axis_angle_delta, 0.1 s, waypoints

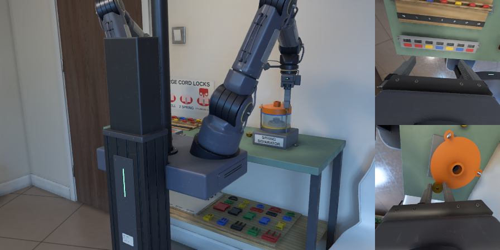R 426 -248 173, 0 1 -100, 96 29 0, 27. L 332 416 197, 0 0 -100, 0 -100 0, 110. Base. Camera -914 -741 442, 78 57 -24, 58 -81 -2

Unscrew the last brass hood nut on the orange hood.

right position: -0.1 -0.2 0.0; rotation: -0.01 -0.01 1.00 39.6; gripper: 2.2
left position: 0.0 0.0 0.0; rotation: 0.66 -0.75 0.01 0.1
base: 0.1 0.1 0.0
